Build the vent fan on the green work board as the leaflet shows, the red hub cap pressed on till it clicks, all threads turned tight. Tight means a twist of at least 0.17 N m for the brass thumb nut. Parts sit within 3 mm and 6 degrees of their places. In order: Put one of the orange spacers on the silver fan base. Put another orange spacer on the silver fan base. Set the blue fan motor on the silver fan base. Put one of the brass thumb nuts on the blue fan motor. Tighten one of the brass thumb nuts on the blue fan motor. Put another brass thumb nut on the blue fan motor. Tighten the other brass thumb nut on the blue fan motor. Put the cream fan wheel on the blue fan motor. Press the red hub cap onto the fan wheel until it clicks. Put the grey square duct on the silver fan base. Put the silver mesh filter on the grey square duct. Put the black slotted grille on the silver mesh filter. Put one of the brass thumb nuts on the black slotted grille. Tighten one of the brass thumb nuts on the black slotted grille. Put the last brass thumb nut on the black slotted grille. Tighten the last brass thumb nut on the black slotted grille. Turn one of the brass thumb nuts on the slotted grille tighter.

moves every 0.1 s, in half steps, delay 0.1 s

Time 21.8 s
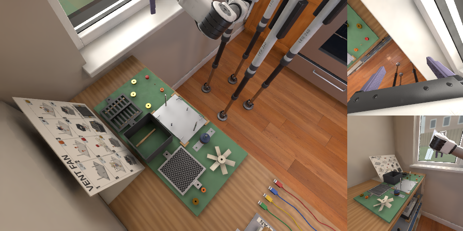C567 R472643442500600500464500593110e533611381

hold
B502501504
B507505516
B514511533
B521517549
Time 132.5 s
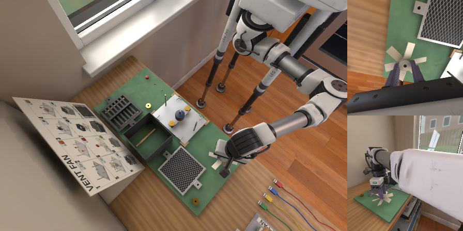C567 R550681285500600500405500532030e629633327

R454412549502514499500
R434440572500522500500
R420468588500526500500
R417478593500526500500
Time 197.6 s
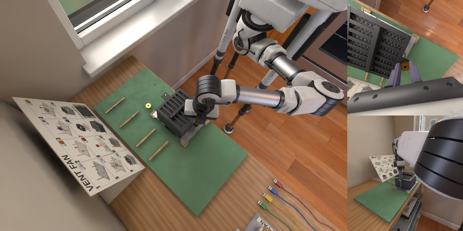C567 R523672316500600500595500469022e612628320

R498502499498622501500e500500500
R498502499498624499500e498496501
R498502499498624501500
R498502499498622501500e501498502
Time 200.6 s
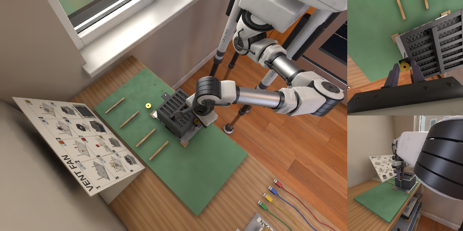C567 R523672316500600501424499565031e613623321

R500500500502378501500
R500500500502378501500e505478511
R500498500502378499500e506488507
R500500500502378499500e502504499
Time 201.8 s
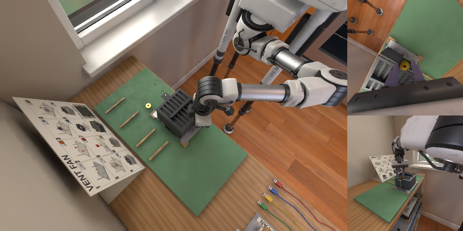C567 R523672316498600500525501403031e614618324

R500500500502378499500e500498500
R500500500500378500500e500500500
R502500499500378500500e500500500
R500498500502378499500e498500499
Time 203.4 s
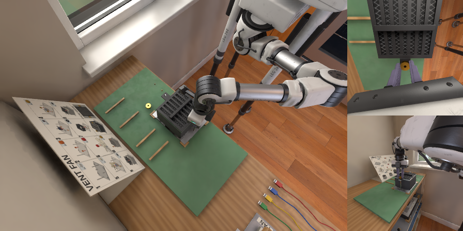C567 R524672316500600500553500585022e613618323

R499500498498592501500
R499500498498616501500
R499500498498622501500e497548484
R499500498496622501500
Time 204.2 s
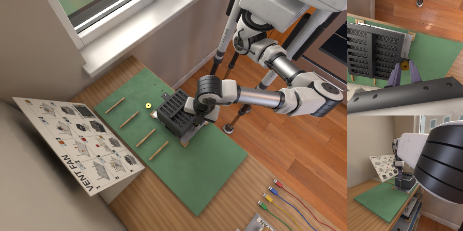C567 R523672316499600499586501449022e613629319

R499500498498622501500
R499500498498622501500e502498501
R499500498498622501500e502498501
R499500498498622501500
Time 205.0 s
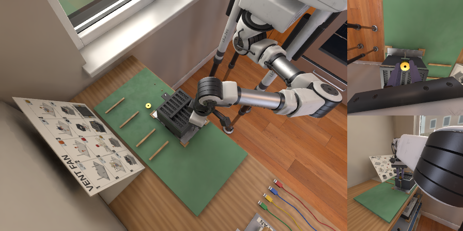C567 R523672316498600501439500421022e613630319

R499500498498622501500e500498500
R499500498498622501500e501492502
R499500498498622501500
R499500498498622501500e501490502
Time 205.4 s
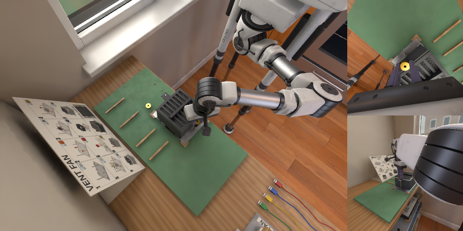C567 R523672316499600502400500493022e612629319

R499500498496622501500e502496501
R499502498497622503500e504486505
R499502498498622501500e500500500
R499502498498622501500
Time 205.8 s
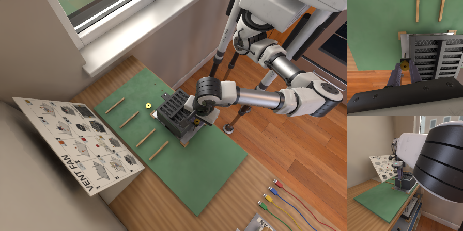C567 R523672316500600501429499570022e612628319

R499502498498614501510
R499502498498576501509
hold
hold
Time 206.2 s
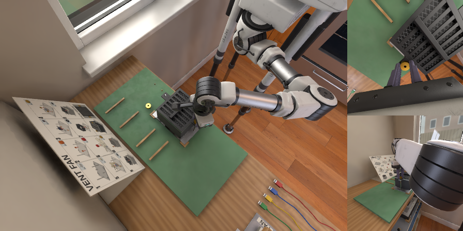C567 R523672316500600501476499597030e611633318

hold
hold
hold
hold
R500500500500456500500e504482505
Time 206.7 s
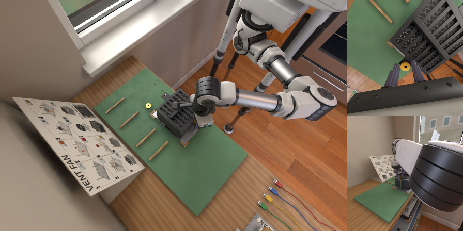C567 R523672316500600500475500597031e611633318

R500498500500414500500
R501498502502388499500
R501500502502388501500
R500500500500386500500e506458515
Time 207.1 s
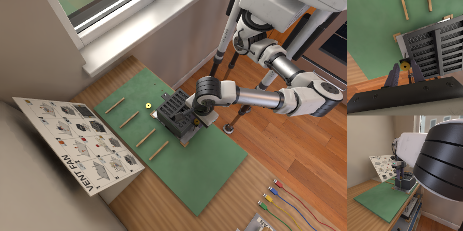C567 R523672316500600501420499561031e612626320

R500500500500386500500
R498498501500386500500
R500500500502388501500
R500500500502388501500e504488507
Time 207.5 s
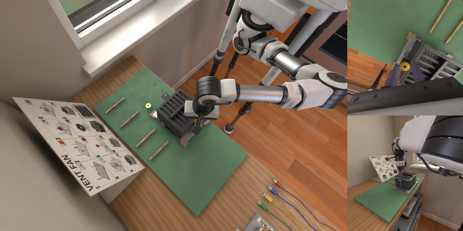C567 R523672316499600501401499487031e613618323

R500500500502388501500e502500501
R498500501500386500500e501510496
R500500500500386500500
R500500500502386499500e502504499
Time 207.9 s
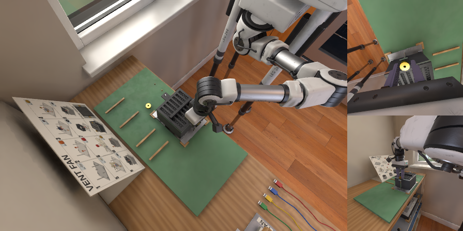C567 R523672316499600500439499420031e614618323

R500500500502386499500e501498502
R500500500502388499500e499506498
R500500500500394500469e504500501
R500500500500430500500
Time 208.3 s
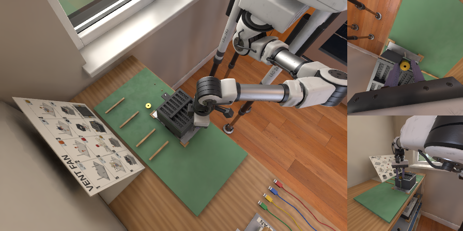C567 R523672316499600500512500401031e614618323

hold
R500500500500496500500
hold
hold
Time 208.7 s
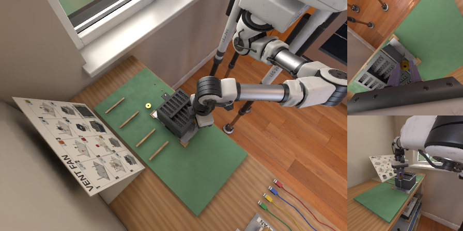C567 R523672316499600500525500403022e614618324

R500500500500508500500
R500500500500544500500
R500500500498586501500
R500500500498610501500
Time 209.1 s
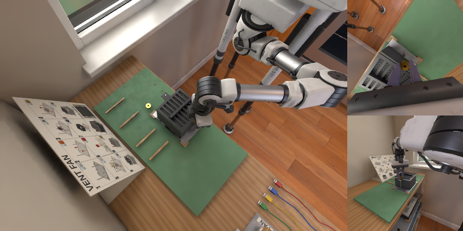C567 R523672316499600500496500400022e613621322

R500500500498616501500
R500500500498616501500
R500500500498616501500e495532489
R500500500498614501500e499506498
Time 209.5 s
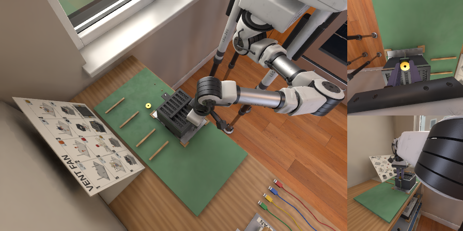C567 R523672316499600501425500433022e612629319

R499500498498616501500
R499500498498616501500e500498500
R499500498498616501500e500498500
R499500498498616501500e500498500
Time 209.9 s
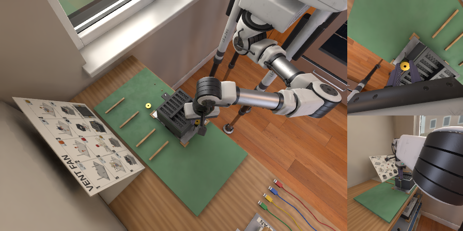C567 R523672316500600501400500507022e612629319

R499500498498616501500e501494502
R499500498499616502500e500502500
R499500498499608502500
R498500499499572502500
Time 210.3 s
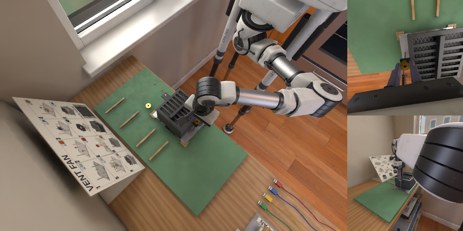C567 R524672316500600501435499576022e612630319

hold
R498500499
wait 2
R498500499498500501511
hold
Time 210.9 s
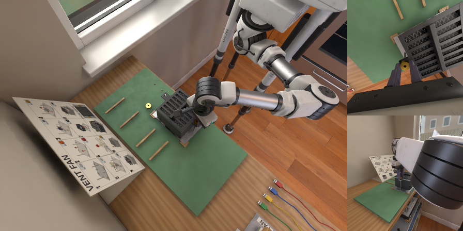C567 R524672316500600501445500584022e612631318

hold
hold
hold
hold
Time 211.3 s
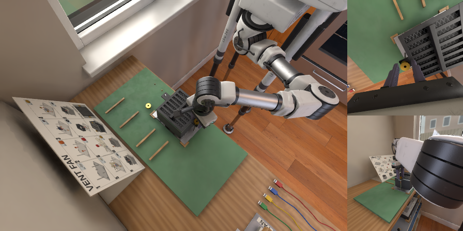C567 R523672316500600500446500584033e611631318

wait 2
R500488500
R497472503500494500503
R481454512502476499500
R459446524502452499500
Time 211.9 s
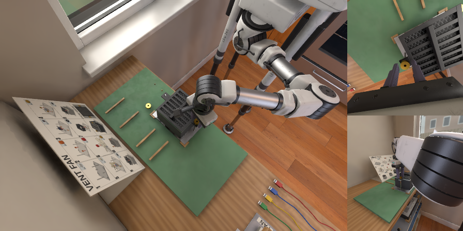C567 R523669316500600500443500582033e610628319

R436464538500426500500e444436500
R420490546500406500500e432436501
R412510549500394500500e422450498
R410514549501392502500e414480490
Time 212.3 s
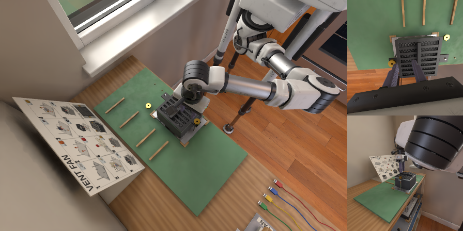C567 R510663324500600500409500541036e596616318

R411516551501392502500e410502485
R411516551501392502500e407506490
R412516549500392500500e405506495
R412516549500392500500e406504500
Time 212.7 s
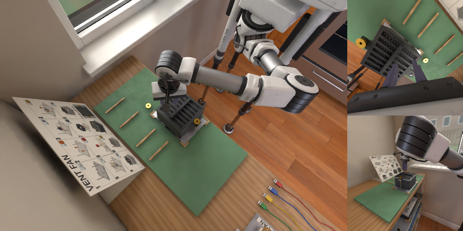C567 R492666334500600500405500468036e577616317

R412526549501394502500e404516501
R418544547501400502500e411524503
R439576535501426502500e435538498
R466600518500456500500e463540494
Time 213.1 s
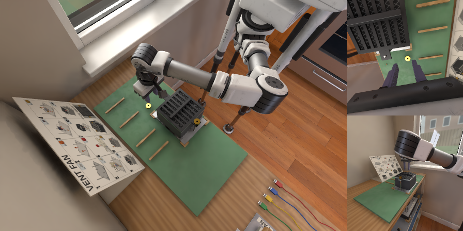C567 R475673343500600500449500414036e560620317

R488598508501482502500
R498576501
R500550500
R502532499
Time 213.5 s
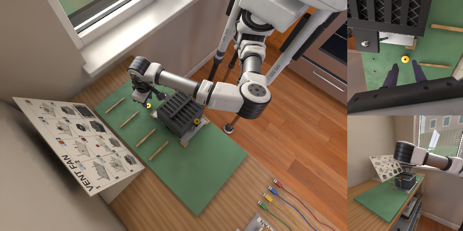C567 R472691345499600500460500408036e558627315

R500516500
hold
hold
hold
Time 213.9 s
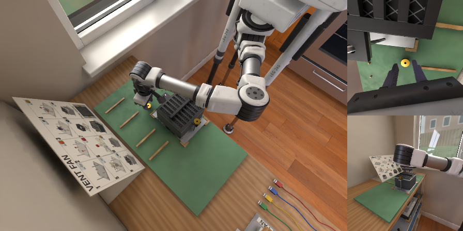C567 R472694345499600500459500409036e558628315

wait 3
R500510500
R500520500
R500526500
R500524500
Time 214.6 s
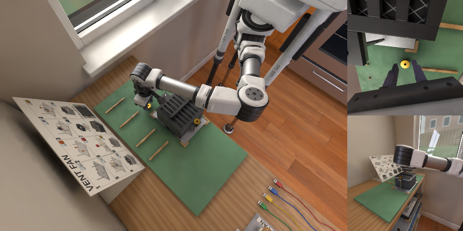C567 R472697345499600500459500409036e557630315

R500516500
hold
hold
R500500500500500500464
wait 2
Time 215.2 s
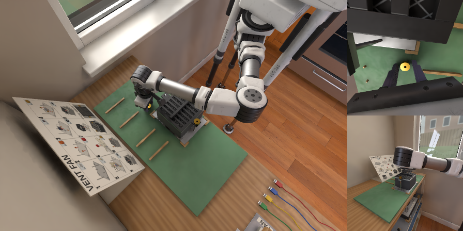C567 R472699345499600500459500409036e557631315

hold
hold
hold
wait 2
R500488500
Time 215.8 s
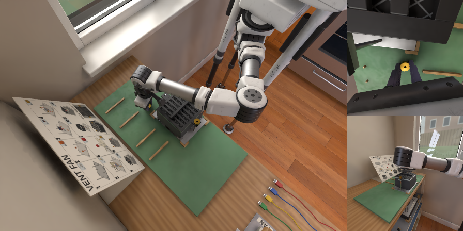C567 R472699345499600500459500409022e557631315

R500472500
R500446500500494500500
R504426501499484498500
R511414501499456498500
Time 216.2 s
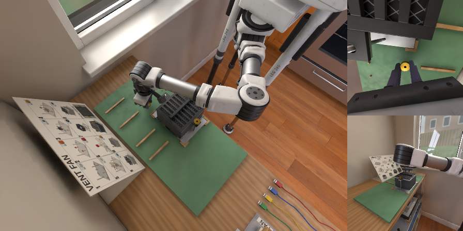C567 R472689345499600500464500407022e558626316

R519418501502428499500
R525434501502408499500e524472505
R525450501502402499500e523484501
R525464501501398498500e519506494
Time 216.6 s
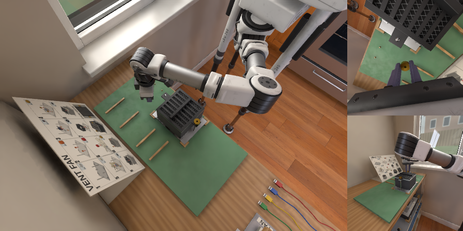C567 R477676345499600501520501402022e563619317

R525468501499398498500e520494498
R528474502499398498500e523486501
R527474500499398498500e523486501
R525474501500396500500e524484503
